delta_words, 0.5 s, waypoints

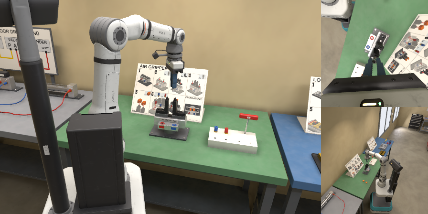R 69 411 1099, 1 100 0, -28 1 96, 12. Base. Camera 678, 1 43 90, 100 -2 0

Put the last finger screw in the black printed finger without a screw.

R left 67 down 79 away 28 ccw 31 close 11 B500500500
